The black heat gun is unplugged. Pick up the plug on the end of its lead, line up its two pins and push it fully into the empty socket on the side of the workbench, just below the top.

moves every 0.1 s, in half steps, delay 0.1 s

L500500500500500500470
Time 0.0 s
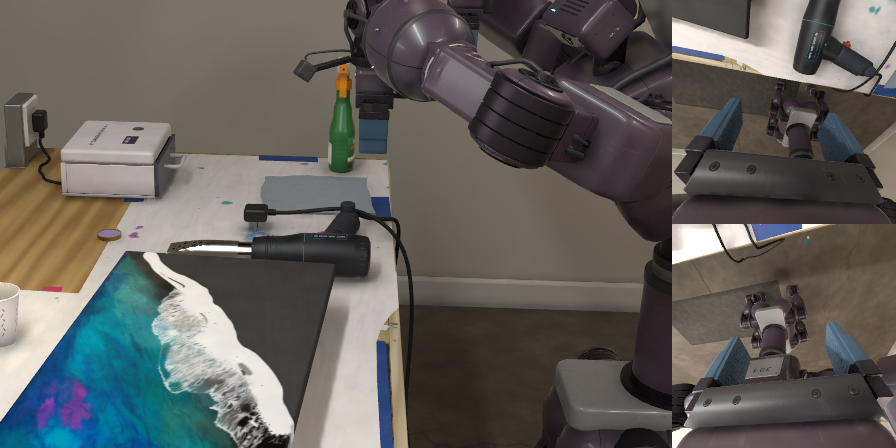C521 R557598727500600499502501600094e554574811 L516613637501600500503500600094e556582561

L494504509
L482510522
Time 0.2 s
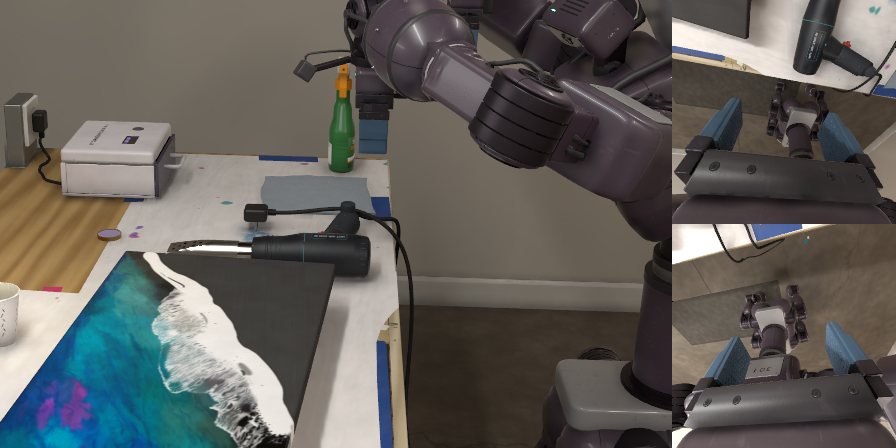C521 R557598727500600499502501600094e554574811 L516614637501600500503500600094e556582561

L468518541
L457524555
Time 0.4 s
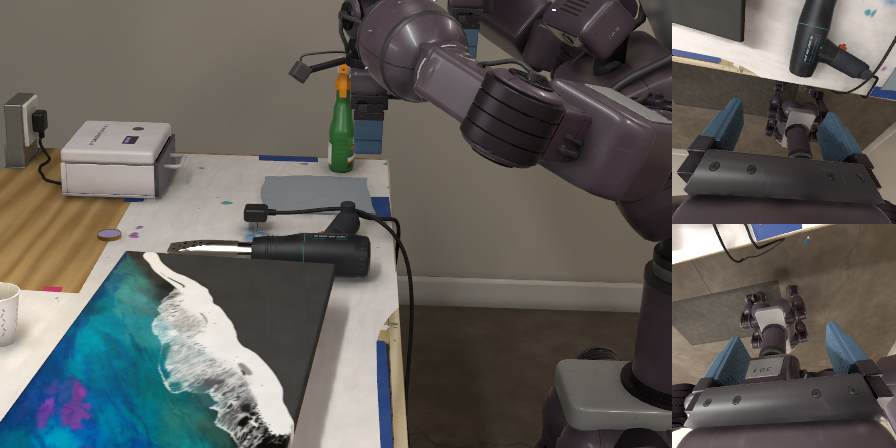C521 R557597727500600499502501600094e554574811 L515614639501600500503500600092e553582563

L450530565
L444536570
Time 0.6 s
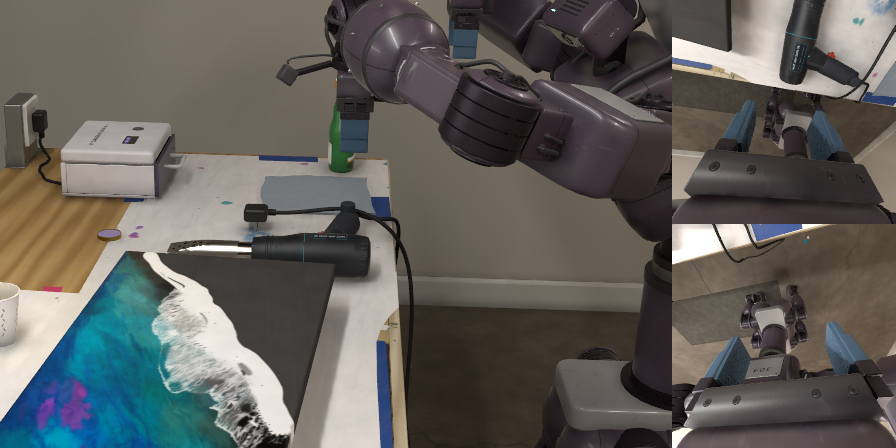C521 R557598727500600499502501600094e554574811 L508618647501600500503500600064e547584568

L441538573500498500500
L441540573e448516571
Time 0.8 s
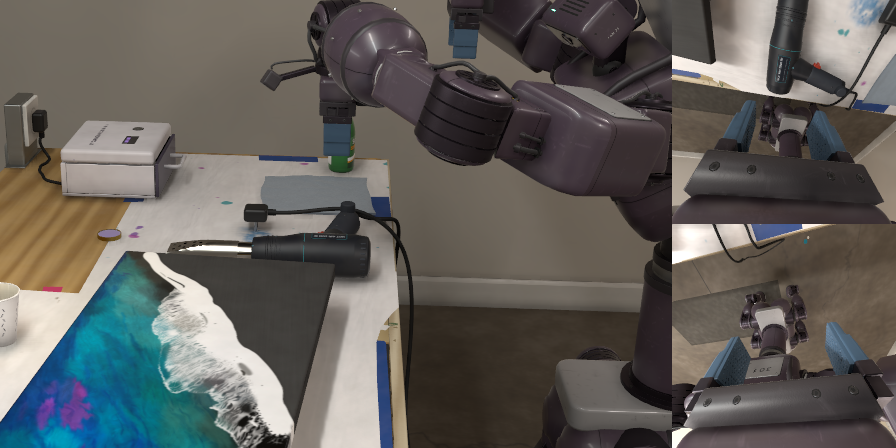C521 R557598727500600499502501600094e554574811 L502622655501600500502500600064e541586575

L444542572501498502500
L444542572
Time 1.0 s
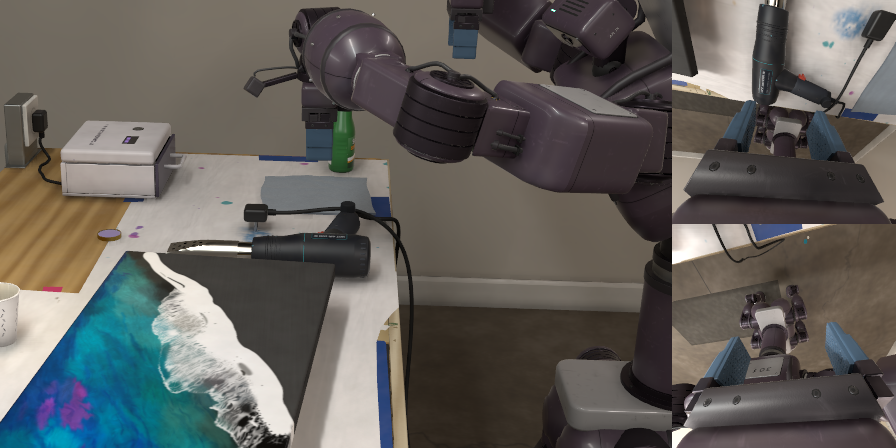C521 R557598727500600499502501600094e554574811 L496626662502600500502500600064e535588583

L444546570
L442548570
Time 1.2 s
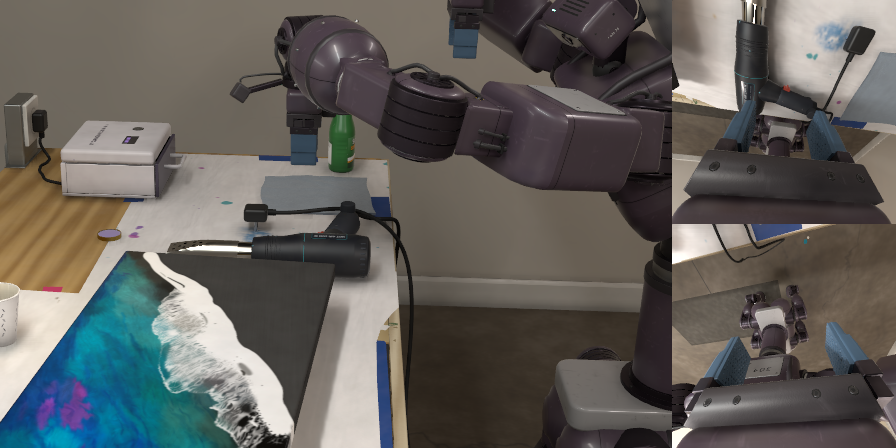C521 R557597727500600499502501600094e554574811 L490631670501600500501500600064e530590591

L444550570
L447552569
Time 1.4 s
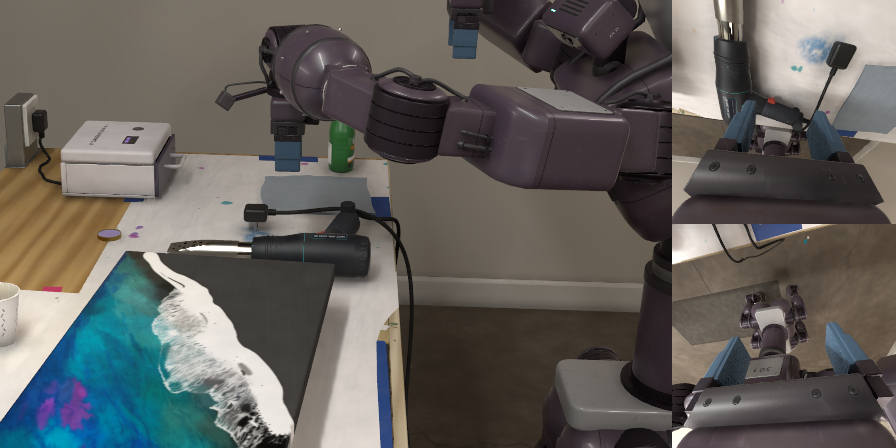C521 R557598727500600499502501600094e554574811 L483636677501600500501500600064e526594599

L447556567499498502500e479526581
L448562563e482528582
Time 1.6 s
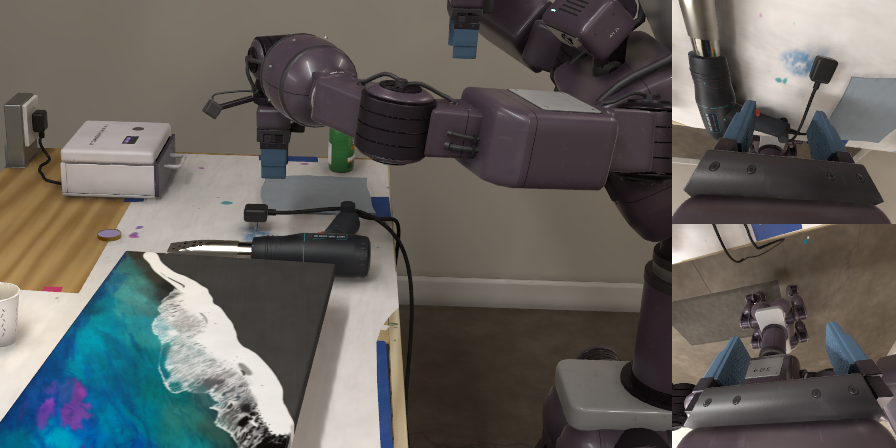C521 R557598727500600499502501600094e554574811 L479641683501600500501500600064e522597608

L454558556e487530573
L463552544e492530560
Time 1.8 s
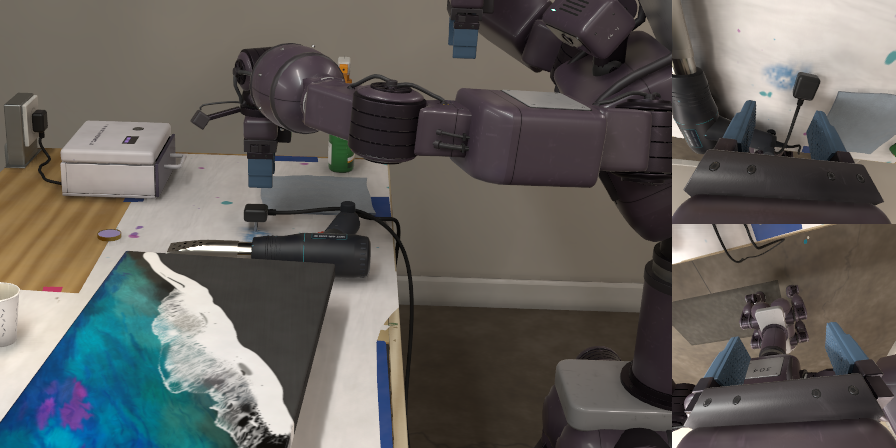C521 R557598727500600499502501600094e554574811 L472649691501600500500500600064e520600617

L473540532
L482528520
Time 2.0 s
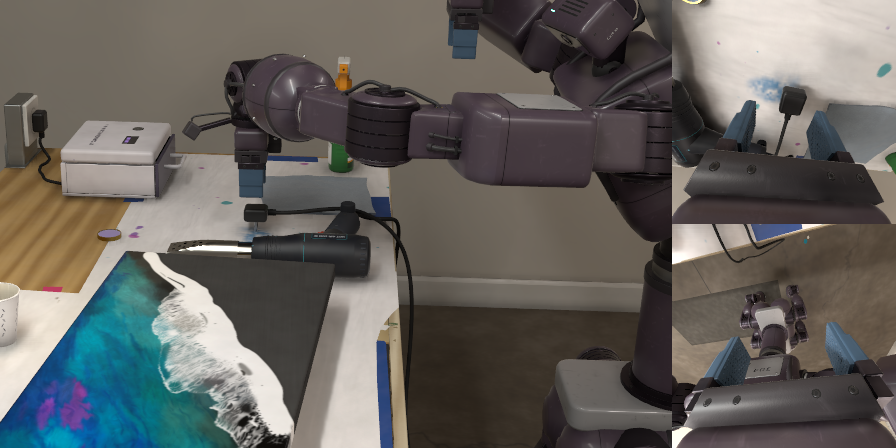C521 R557598727500600499502501600094e554574811 L469653695501600499500501600064e519603624

L491516512
L495508505
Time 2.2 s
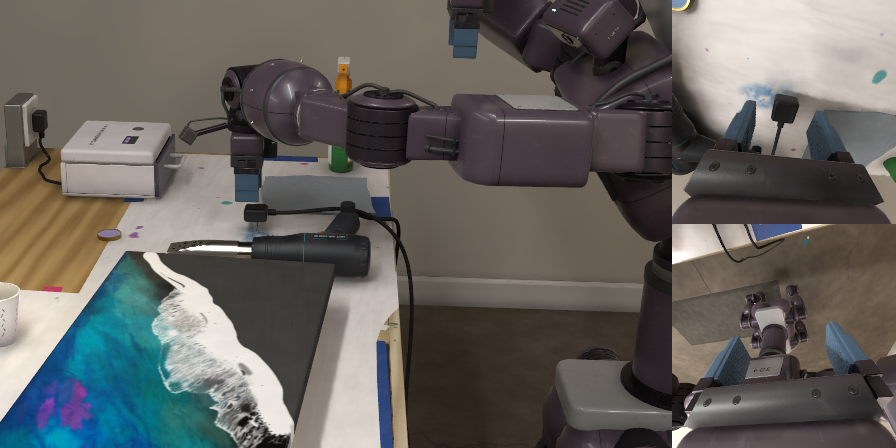C521 R557597727500600499502501600094e554574811 L467657698500600500500500600064e519605628

hold
hold
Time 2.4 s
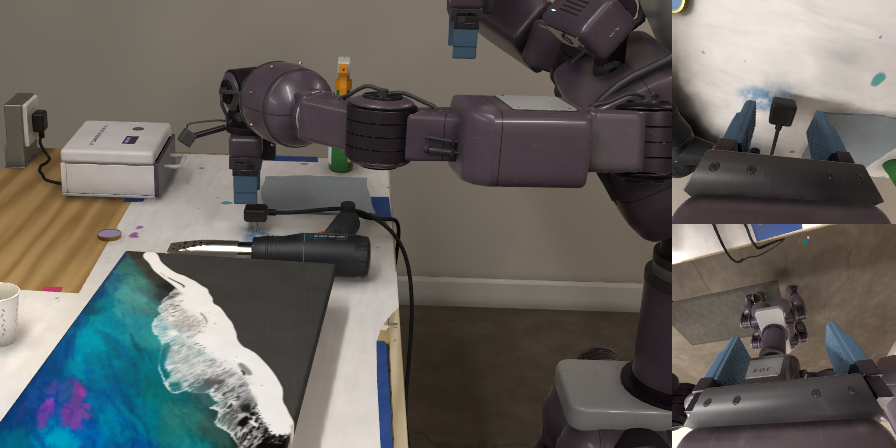C521 R557598727500600499502501600094e554574811 L467657698500600500500500600064e519606629

L500500500
hold
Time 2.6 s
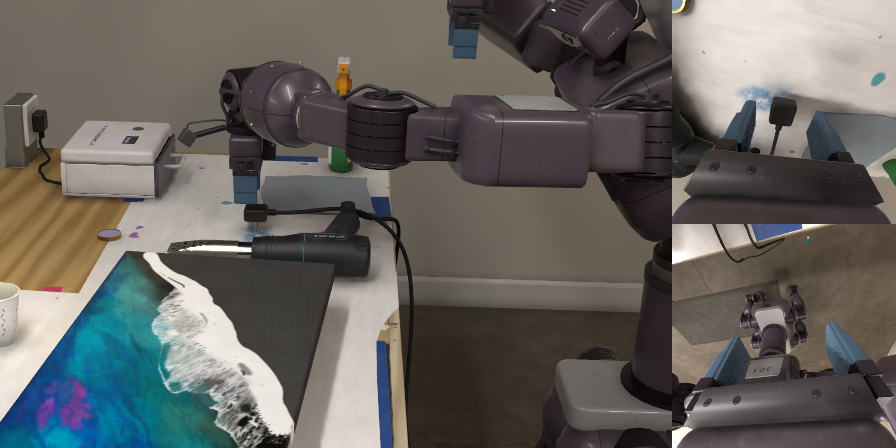C521 R557598727500600499502501600094e554574811 L467657698500600500500500600064e519606629

hold
hold
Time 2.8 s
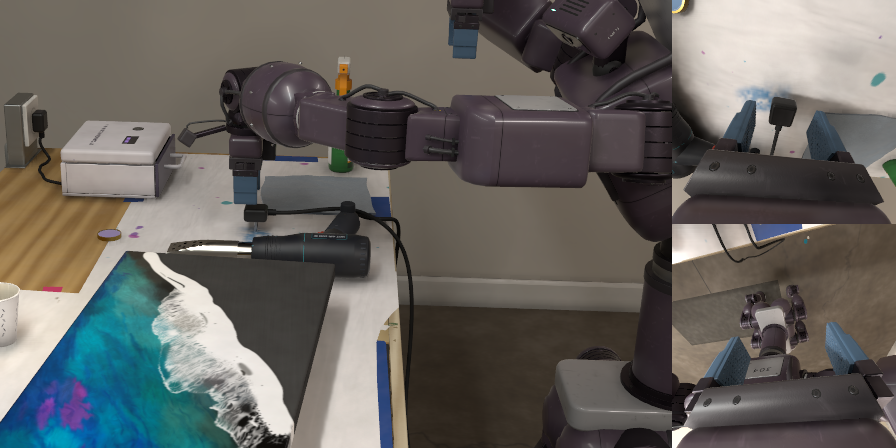C521 R557598727500600499502501600094e554574811 L467657698500600500500500600064e519606629

L501500498
L506508500
L513518499500502500500
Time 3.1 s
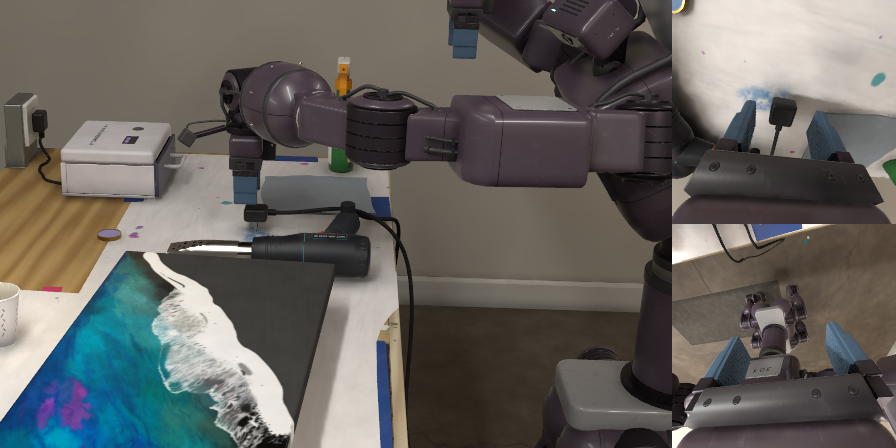C521 R557598727500600499502501600094e554574811 L467657698500600500500500600064e519606629

L515530500500504500500
L513534499
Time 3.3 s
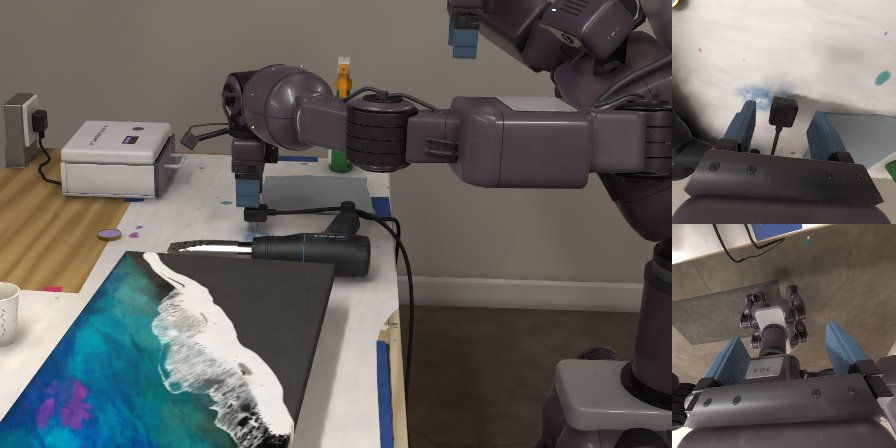C521 R557598727500600499502501600094e554574811 L468659698500600500501500600064e519607628

L508534500
L504526499500502500500
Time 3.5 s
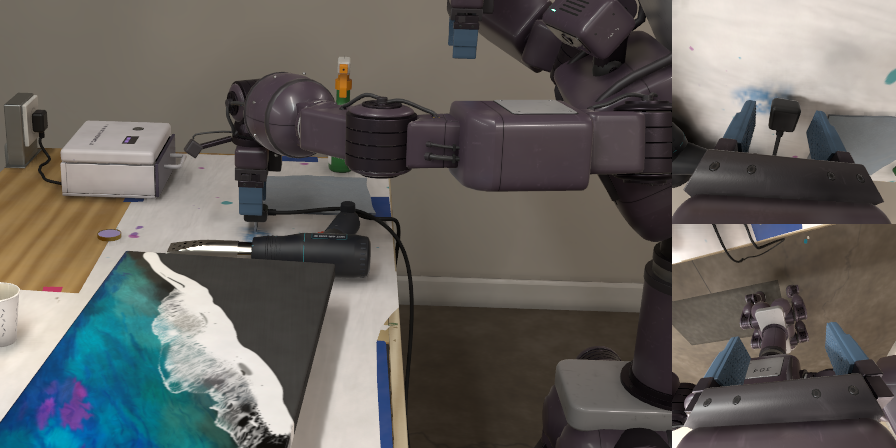C521 R557598727500600499502501600094e554574811 L470663698500600500502500600064e519609627

L502516501
L500508500
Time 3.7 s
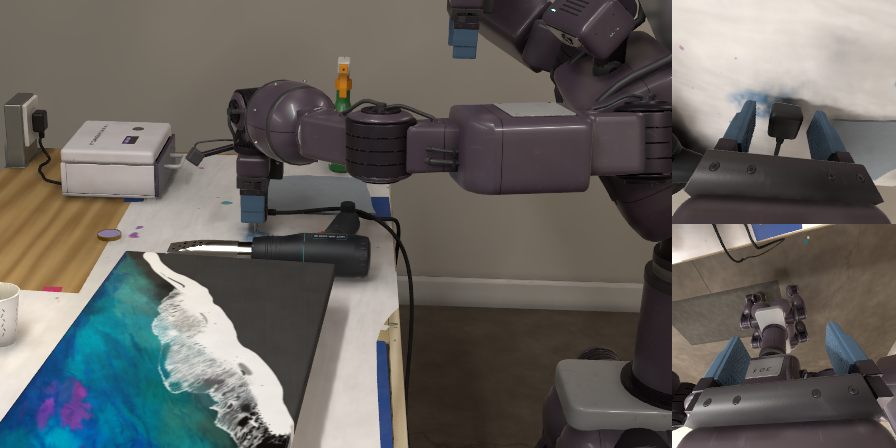C521 R557598727500600499502501600094e554574811 L470666698500600500503500600064e519611627

L500504500
hold
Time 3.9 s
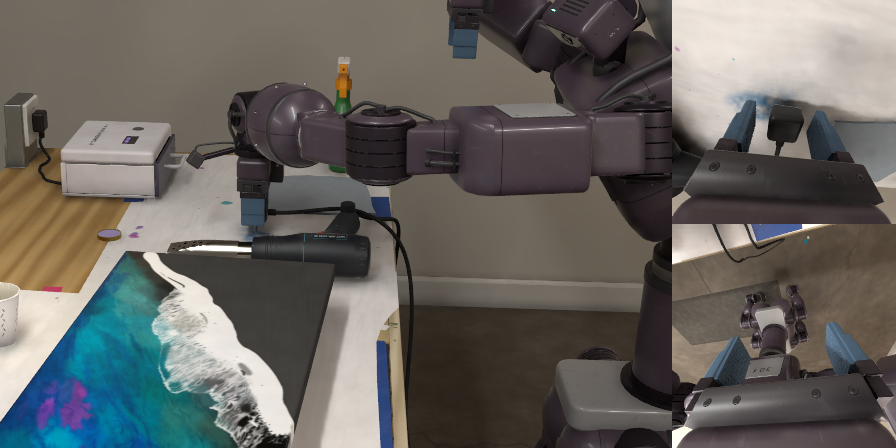C521 R557598727500600499502501600094e554574811 L470667698500600500503500600064e519611627

L500502500
hold
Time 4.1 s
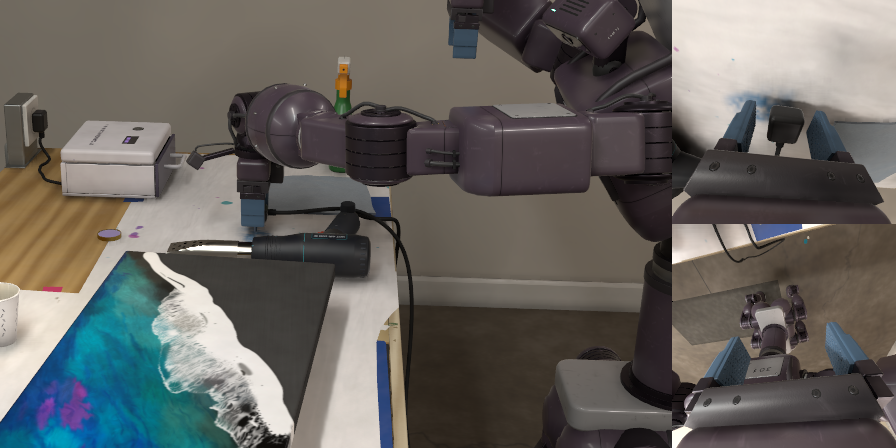C521 R557598727500600499502501600094e554574811 L470667698500600500503500600064e519611627

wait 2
L500500500500500500460
L500500500500500500460
L500500500500500500460
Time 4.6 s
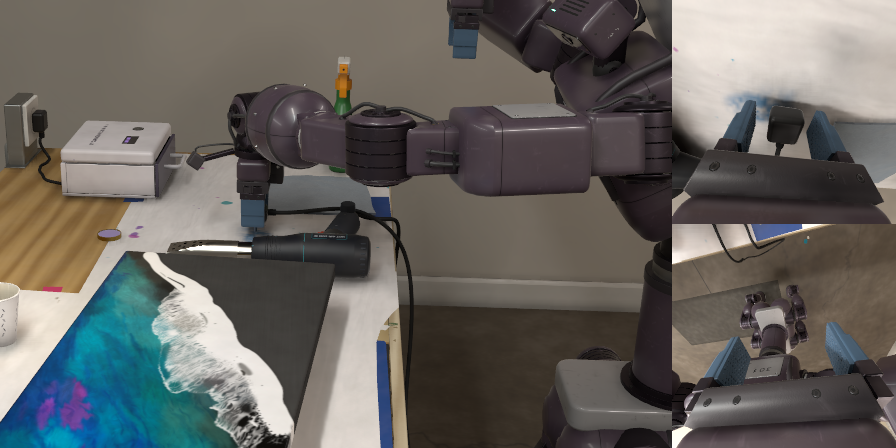C521 R557598727500600499502501600094e554574811 L470667698500600500503500600064e519612627

L500500500500500500464
hold
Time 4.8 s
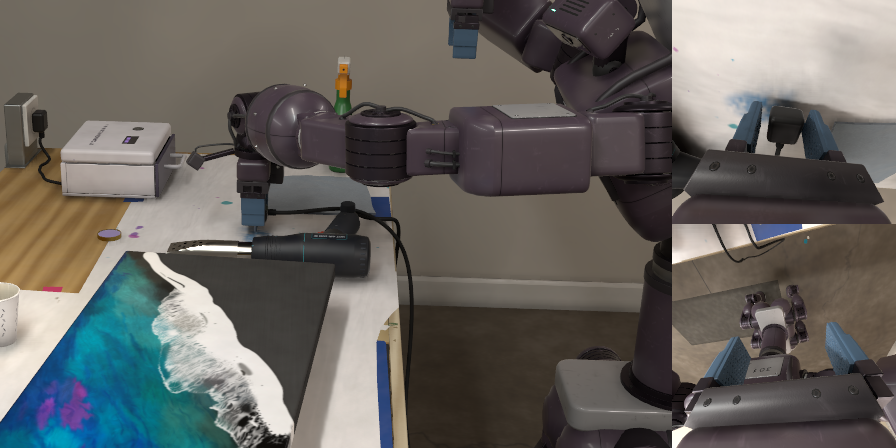C521 R557598727500600499502501600094e554574811 L470667698500600500503500600044e519612627

hold
hold
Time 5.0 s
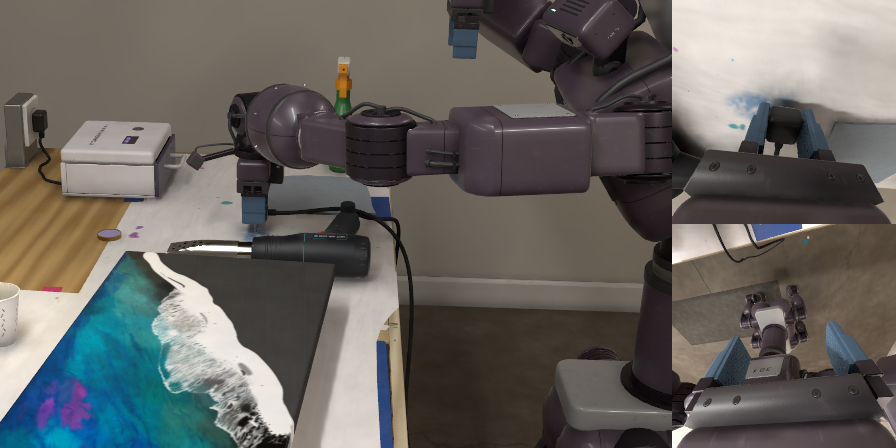C521 R557598727500600499502501600094e554574811 L470667698500600500503500600035e519612627

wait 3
R502492499e490508491 L500488500
R506476500501500502500e479522484 L500466500501500502500e515508504
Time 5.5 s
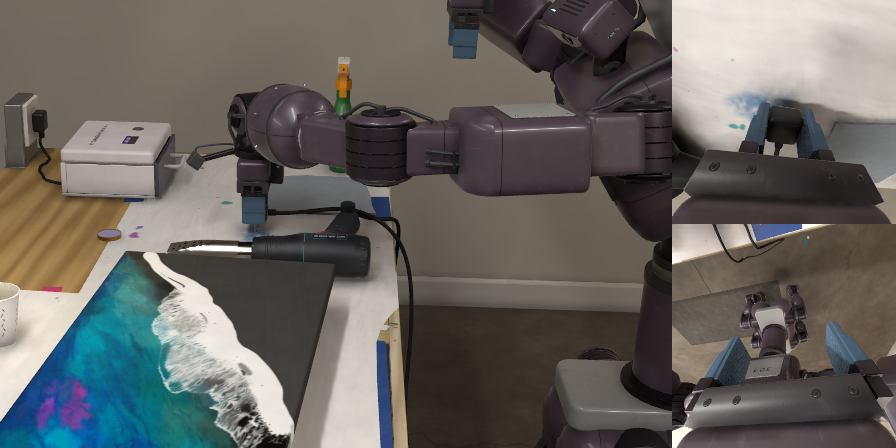C521 R557597727500600499502501600094e554574811 L470667698500600500503500600035e519612627

R511456499501500504500e479522476 L500442500501500504500e532510513
R511446499499500504500e487516472 L502438499e541502525
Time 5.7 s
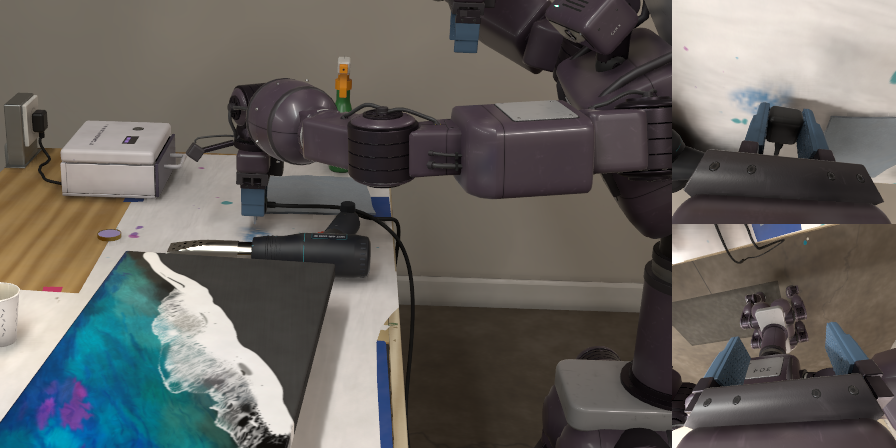C521 R557595727499600500502500600094e551576809 L470664698499600500503500600035e520612627

R504446499e493512471 L502442501499500502500e543494534
R496458501e500510475 L500462500e541496540
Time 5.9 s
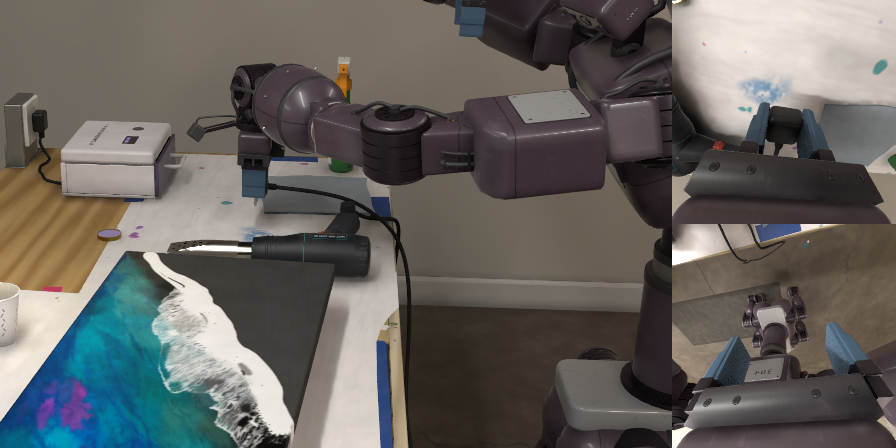C521 R559587727497600499502501600094e550577806 L470654698498600500503500600035e524611629

R490468499501500496500e514494487 L498476499499498498500e542492544
R492480500e529482499 L500490500499498496500e544492551
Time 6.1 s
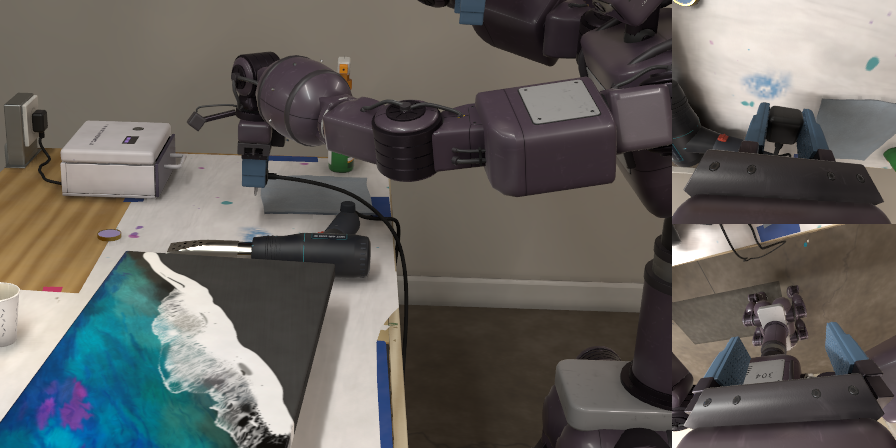C521 R559583727498600499502501600094e550578804 L470651698498600500503500600035e529611633

R493496502501500498500e523490506 L501506502e534506542
L500514500e515514521
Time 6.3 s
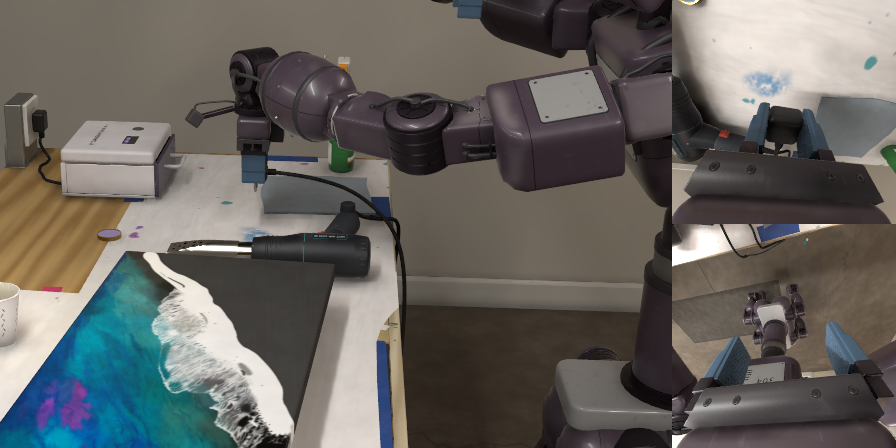C521 R558581727499600499502501600094e553576803 L470649698499600500502500600035e534610639

R492506500501500498500 Le499512502
hold
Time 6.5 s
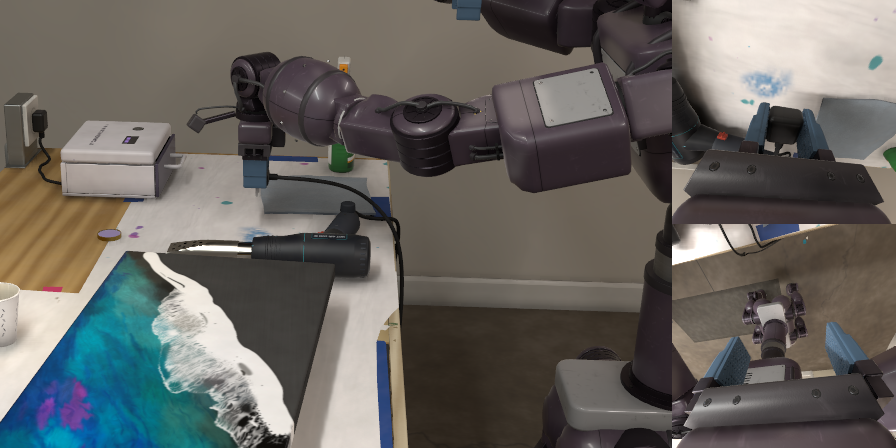C521 R557582727500600499502501600094e555577804 L471651698500600500502500600035e536611642

L502486501500502500500
hold
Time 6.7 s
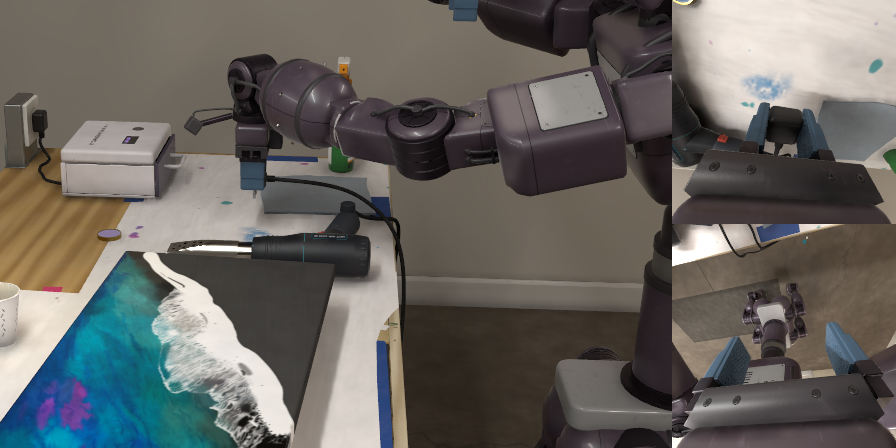C521 R557581727500600499502501600094e554577804 L470651698500600500502500600035e536612641

L499502502
hold
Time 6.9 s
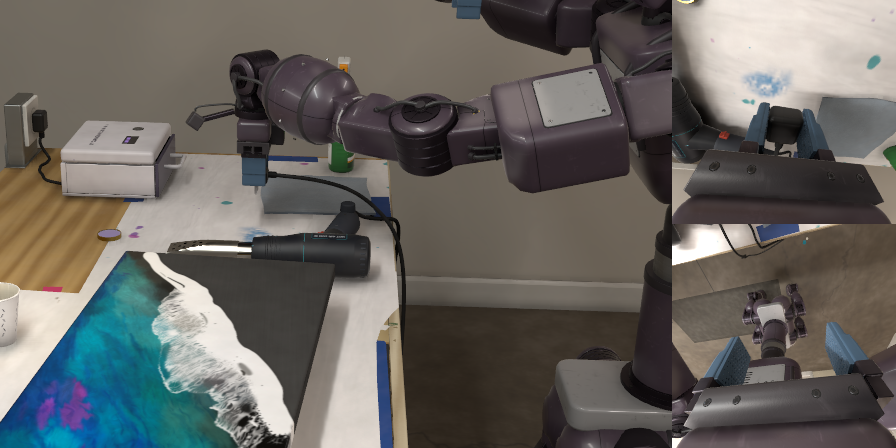C521 R557581727500600499502501600094e554576804 L470651698500600500503500600035e536611641

hold
hold
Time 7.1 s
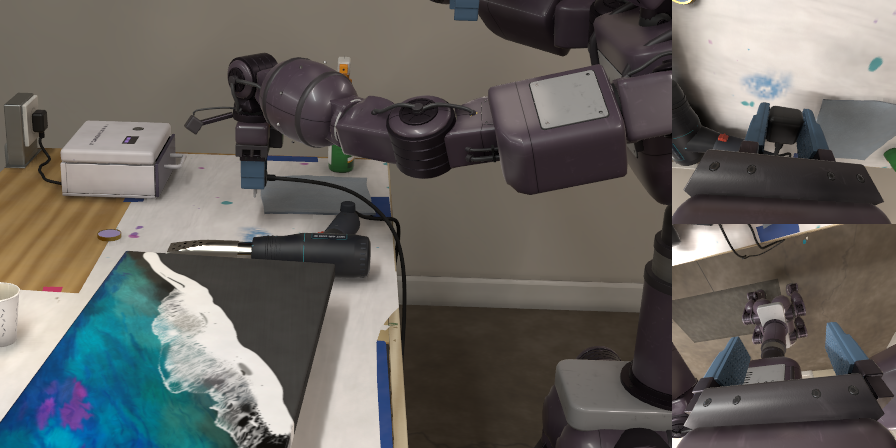C521 R557582727500600499502501600094e554576804 L470652698500600500503500600035e536612642

hold
hold
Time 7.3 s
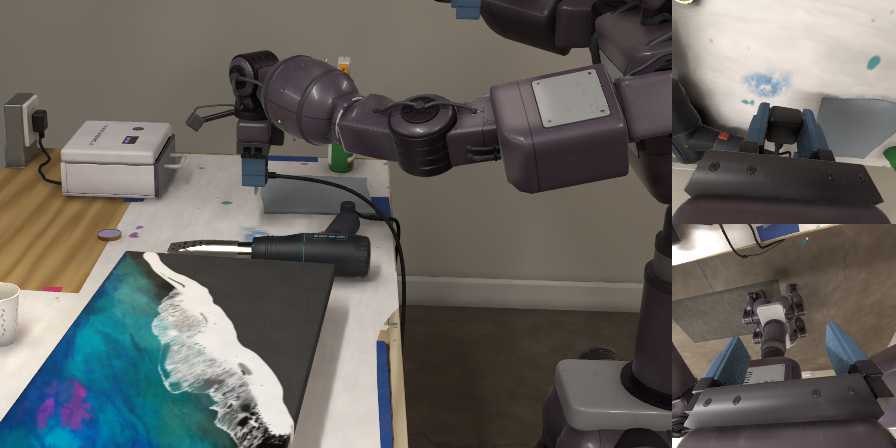C521 R557581727500600499502501600094e554576804 L470651698500600500503500600035e536611642

hold
hold
